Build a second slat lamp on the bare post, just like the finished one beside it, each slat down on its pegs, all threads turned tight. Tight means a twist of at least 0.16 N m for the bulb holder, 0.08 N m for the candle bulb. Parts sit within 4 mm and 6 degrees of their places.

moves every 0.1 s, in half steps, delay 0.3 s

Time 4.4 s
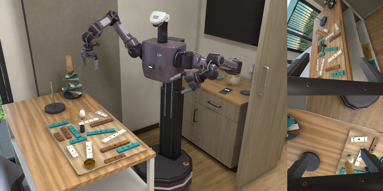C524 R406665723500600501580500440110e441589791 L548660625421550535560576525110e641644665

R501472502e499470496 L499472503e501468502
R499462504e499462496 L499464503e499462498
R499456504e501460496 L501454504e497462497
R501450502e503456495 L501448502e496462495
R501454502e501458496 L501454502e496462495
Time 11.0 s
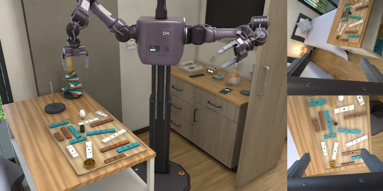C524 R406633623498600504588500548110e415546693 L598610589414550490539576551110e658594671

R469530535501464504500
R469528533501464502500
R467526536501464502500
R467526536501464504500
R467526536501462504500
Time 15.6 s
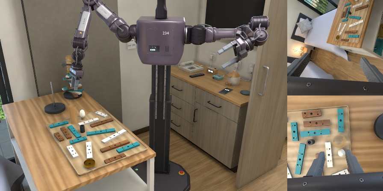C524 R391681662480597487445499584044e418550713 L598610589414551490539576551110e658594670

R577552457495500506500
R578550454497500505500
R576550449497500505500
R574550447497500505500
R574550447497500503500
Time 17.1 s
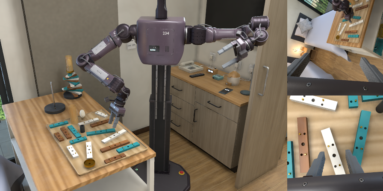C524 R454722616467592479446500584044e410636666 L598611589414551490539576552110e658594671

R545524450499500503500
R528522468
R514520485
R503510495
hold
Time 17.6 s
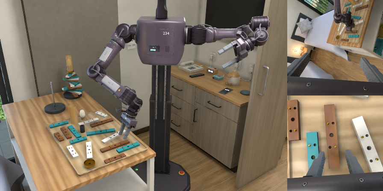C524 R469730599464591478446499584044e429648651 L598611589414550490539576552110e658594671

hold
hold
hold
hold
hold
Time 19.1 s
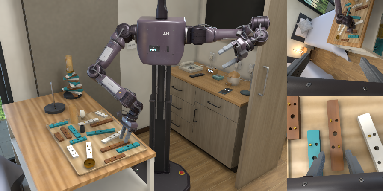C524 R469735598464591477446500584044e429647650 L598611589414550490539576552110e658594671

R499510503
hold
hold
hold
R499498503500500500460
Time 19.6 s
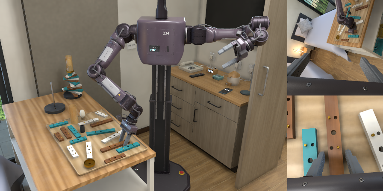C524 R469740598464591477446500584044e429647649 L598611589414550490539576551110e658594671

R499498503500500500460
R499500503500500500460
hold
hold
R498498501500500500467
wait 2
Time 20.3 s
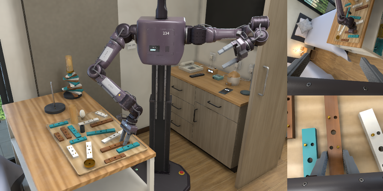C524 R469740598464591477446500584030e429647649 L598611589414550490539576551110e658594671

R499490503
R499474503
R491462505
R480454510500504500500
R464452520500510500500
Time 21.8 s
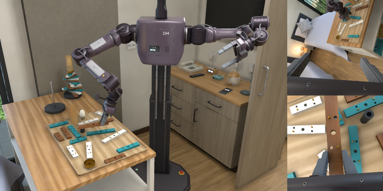C524 R435715616459591490475500597029e407624658 L598611589414550490539576551110e658594671

R414468559500532500500
R415466563500532500500
R417466564501532502500
R420464565501532502500
R421464567500532500500
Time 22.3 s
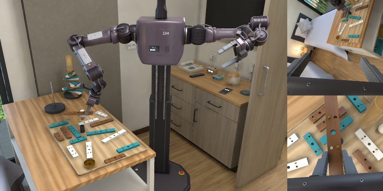C524 R410705632458591502505500600029e397609677 L598610589414550490539576551110e658594671

R421466569500530500500
R421466569500530500500
R424466570500532500500
R426466572500530500500e516466551
R427468575501528502500e518472549
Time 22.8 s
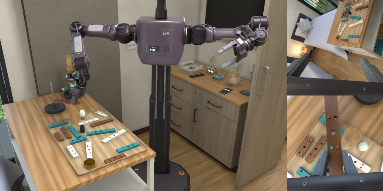C524 R388696650460591515535500594029e397592696 L598610589414550490539576551110e658594671

R427468575501530502500e517468534
R430468577500528500500e517468528
R432468578500526500500e518476530
R434470577500526500500e514484525
R436470581500526500500
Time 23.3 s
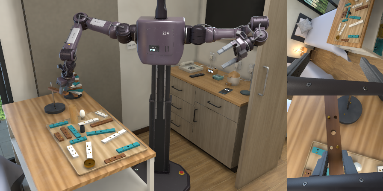C524 R367687670466591526561500579029e401581709 L597611589414551490539576551110e658594671

R438474583501522502500
R444482583501520502500
R456492575500516500500
R471506560500512500500
R482516541501508502500
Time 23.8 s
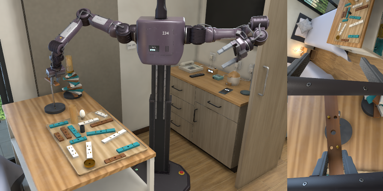C524 R349680692473591533578500563029e406575716 L597610589414551490539576551110e658594670

R495522523
R501520510
hold
hold
R501498502500502500500
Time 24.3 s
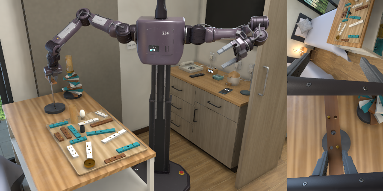C524 R343683704476591535583500556029e406575716 L597610589414551490539576551110e658594670

hold
hold
R503498501
hold
R503502501500498500500
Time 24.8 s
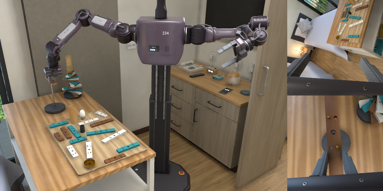C524 R343684704476591535583500555029e405576716 L597610589414551490539576551110e658594670

R504506499
R504508501
R503506501
R501508502504500499500
R501512502506500498500
R503508501504500501500
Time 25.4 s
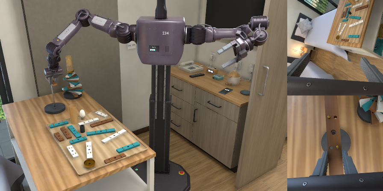C524 R343685704476591535583500556029e405576715 L597610589414551490539576551110e658594670

R503502501
hold
hold
hold
hold
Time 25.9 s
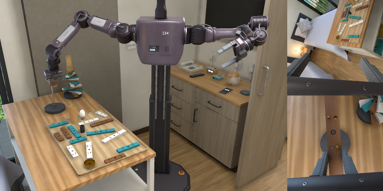C524 R343687704476589538583498556029e404578713 L597610589414551490539576551110e658594670

R505498503
hold
hold
hold
R504502501504500499500
R504508499506500498500
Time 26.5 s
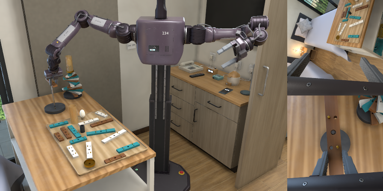C524 R343687704476589538582498556029e404578713 L597610589414551490539576551110e658594670

R504512499
R504516499
R504520501491502499500
R504528501487500500500
R504542501489500499500e497518503
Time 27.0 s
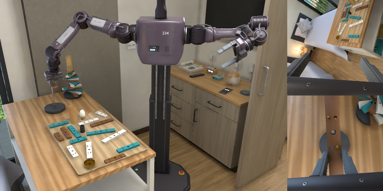C524 R343689704476588541582496556029e403579711 L597610589414551490539576551110e658594670

R504552501495502497500
R504566501
R504576501
R504578501
R504580501
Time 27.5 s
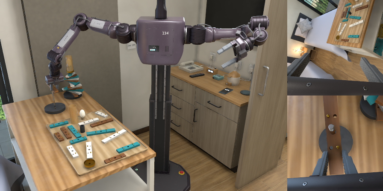C524 R343700704476590535582500557029e402582711 L597610589414551490539576551110e658594670

R504580501
R504576501
R506564500
R506552500
R506542500
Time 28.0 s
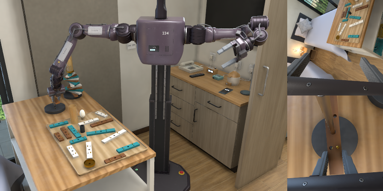C524 R343722704476590536583500557029e397594698 L597610589414551490539576551110e658594670

R506532500
R506522500
R506516500
R506510500
hold
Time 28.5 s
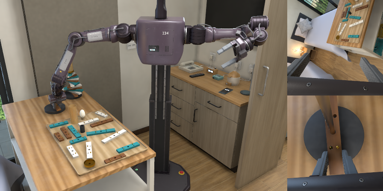C524 R343734704475590536582500557029e396605688 L597610589414551490539576551110e658594670

hold
hold
R506498500
R506492500
R506490500
hold
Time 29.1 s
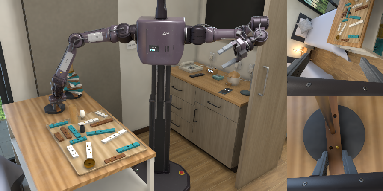C524 R343734704474590536583501556029e397606687 L598610589414551490539576551110e658594671

hold
hold
R504496501497502497500
R504496499492504496500
R504502499494504495500
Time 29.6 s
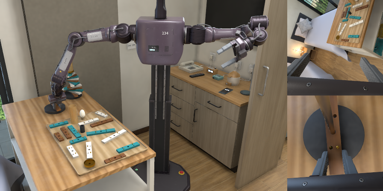C524 R343734704476591535582500557029e396605689 L597610589414551490539576551110e658594670

R504508501
R504512501
R504510501
hold
hold
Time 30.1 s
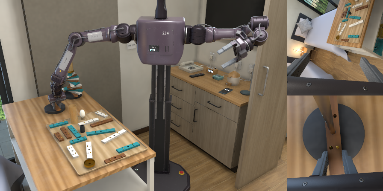C524 R343734704479592532583500555029e397605688 L597610589414551490539576551110e658594671

hold
R504494501
R504488501
R504486501
hold
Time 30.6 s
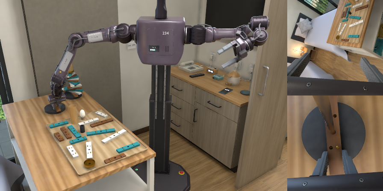C524 R343735704479592532583500555029e397606688 L597610589414551490539576551110e658594671

R504496501
hold
R504496501500500500500
R507496502497496499500
R507496502496494499500
R505500503496496499500
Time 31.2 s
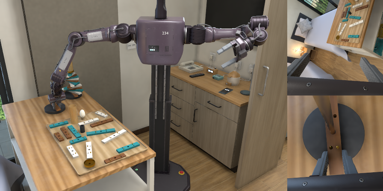C524 R343734704479593532583499555029e396604689 L597610589414551490539576551110e658594670

R504506501
R504510501
R504510501
R504510501
hold
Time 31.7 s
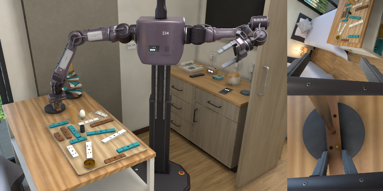C524 R343734704479593529581501558029e396604690 L597610589414551490539576551110e658594670

hold
R504504501
R504496501
R504496499499504496500
R502498499499508498500
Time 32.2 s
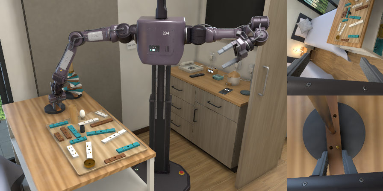C524 R343734704478593529581501558029e396604690 L598611589414550490539576551110e658594671

R502502499500506500500
R504506501
R504506501
hold
hold
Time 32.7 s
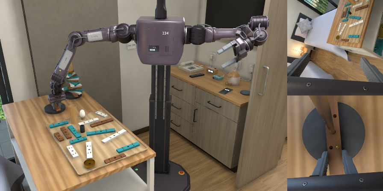C524 R343734704480593530583500555029e396604689 L597610589414551490539576551110e658594670

hold
R504500501499502498515
hold
hold
hold
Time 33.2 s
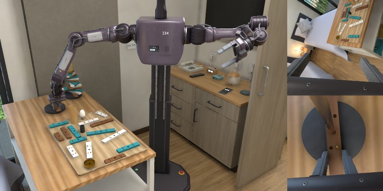C524 R343735704480593530583500555029e397605689 L597610589414551490539576551110e658594670

hold
hold
hold
hold
hold
R503486495
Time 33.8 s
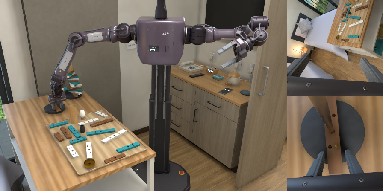C524 R343735704481594530584500554044e397605689 L597610589414551490539576551110e658594670

R507474489501498502500
R518464484501496502500
R532458482500492500500
R551454482500484500500
R567454481500476500500e510448560
R582458480501472502500
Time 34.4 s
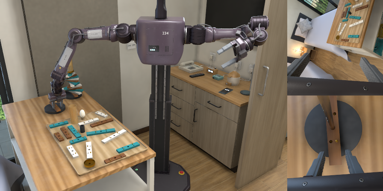C524 R346729701480593529583500557044e396600692 L597610589414551490539576551110e658594670

R592462479501470502500
R594468479502468499500
R595474474502466499500
R592480473500464500500
R587484470500464500500
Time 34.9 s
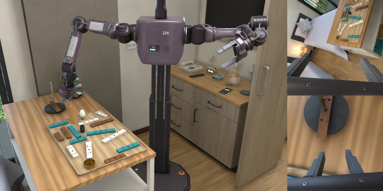C524 R367717695472593524566500575044e400586707 L597610589414551490539576551110e658594671

R585490469501464502500
R583496465501464502500e497506497
R580500462500464500500
R575504459500464500500
R575508457501466502500
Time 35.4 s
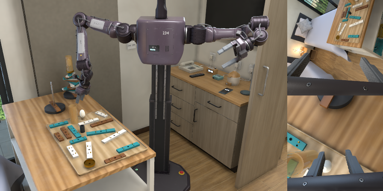C524 R392713686464592514536500593044e402580710 L598610589414551490539576551110e658594670

R572510456501466502500
R571514452500464500500
R568516451498464501500
R568516449498464501500
R568518449501464502500
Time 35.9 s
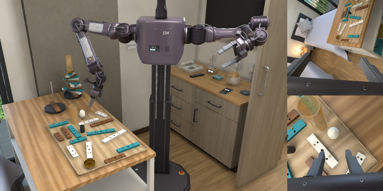C524 R412714673460592501502499600044e398587703 L598610589414551490539576551110e658594670

R567520445501464502500
R566520443498464501500
R569520440498464501500
R573520439498464501500
R574522435498466501500e523568428
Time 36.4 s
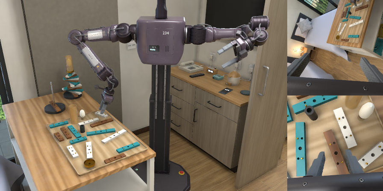C524 R432720658461591487467499595044e396603689 L598610589414551490539576551110e658594671

R572522435501466502500
R568522437501470502500
R564524444498474501500
R554522453497478499500
R540520462500484500500
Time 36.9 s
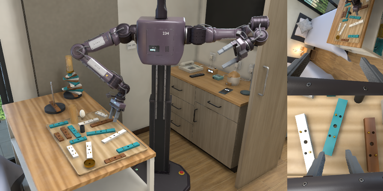C524 R452726640467591475438499578044e402621671 L598611589414551490539576552110e658594671

R526520475500492500500
R515518487
R505510496
R501504502
hold
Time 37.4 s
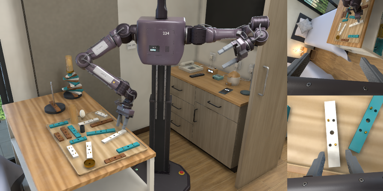C524 R464732629471591469427499568044e410632661 L598611589414550490539576551110e658594671

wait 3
R496500501
R494500502
hold
R497500503
hold
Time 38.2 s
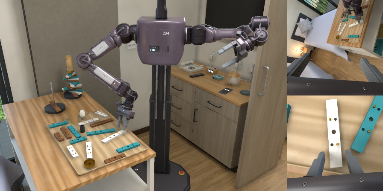C524 R464733628471591469427500568044e411633660 L598611589414550490539576551110e658594671

hold
R498516501
R498530501
R500532500
R501528502
R499516503
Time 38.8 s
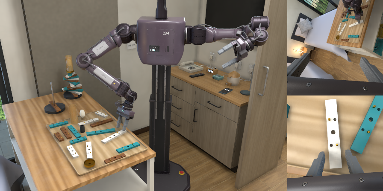C524 R464735628471591469427500568044e411633659 L598611589414550490539576551110e658594671

hold
hold
hold
R499500503500500500460
R498500501500500500460
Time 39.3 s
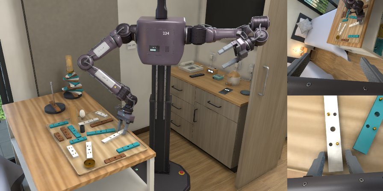C524 R464740628471591469427500568044e413634656 L598611589414550490539576551110e658594671

R499500503500500500460
hold
R499500503500500500470
hold
R499496503
R499484503
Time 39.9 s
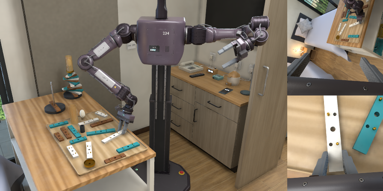C524 R464740628471591469427500568029e413634656 L598611589414550490539576551110e658594671

R496468501
R490456507500504500500
R478450517500508500500
R457446530498514501500
R436448543498518501500
R424450551500522500500
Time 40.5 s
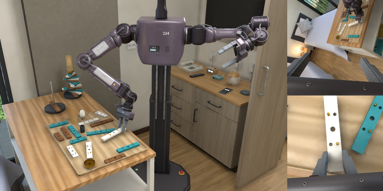C524 R463734628471591470428499569029e411633660 L598611589414550490539576551110e658594671

R419452555500524500500
R416458558500526500500
R415458556500528500500
R416460558500530500500
R416460560500532500500
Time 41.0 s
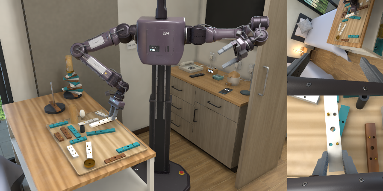C524 R446720640466591475441500581029e400618676 L598610589414550490539576551110e658594671

R416460560500532500500
R414460559498532501500e512414572
R414462559501532502500
R416460558500532500500
R414460561500532500500
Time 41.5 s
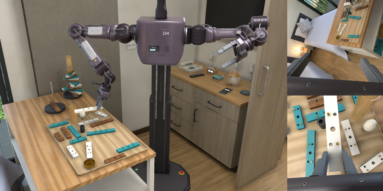C524 R423708656460591487468500595029e397593696 L598610589414550490539576551110e658594671

R414460559501532502500
R416462558501532502500e538450547
R416462558500532500500e539458544
R416462558500532500500e534466535
R416462558501530502500
